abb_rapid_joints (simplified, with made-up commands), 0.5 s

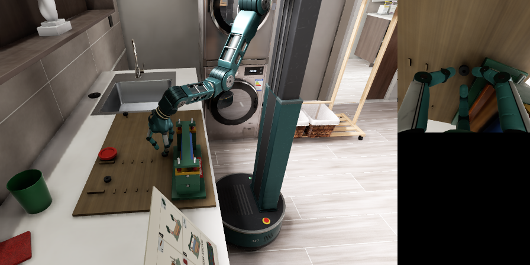R joints -42 30 70 -32 -75 -126, 495 294 61, 0 0 -100, -98 19 0, 38, tips 0 -28 153, 24 14 153, -23 13 152. Torso joints 835. Base. Camera 410 1110 672, -6 -83 -56, -100 9 -2
MoveAbsJ [-41.5,29.6,70.0,-31.7,-75.1,-125.8], v10, fine, tool0;
g_MoveTo 38.3;
Set_thumb [0.0,-27.7,152.6];
Set_index [24.0,13.8,152.9];
Set_middle [-23.4,13.5,152.1];
Set_torso [834.9];
Set_base [0.0,0.0,0.0];

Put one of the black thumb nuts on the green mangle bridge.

MoveAbsJ [-41.8,29.6,62.7,-33.8,-69.2,-121.0], v80, fine, tool0;
g_MoveTo 39.2;
Set_thumb [0.0,-28.0,152.6];
Set_index [24.3,13.9,153.0];
Set_middle [-23.5,13.5,152.1];
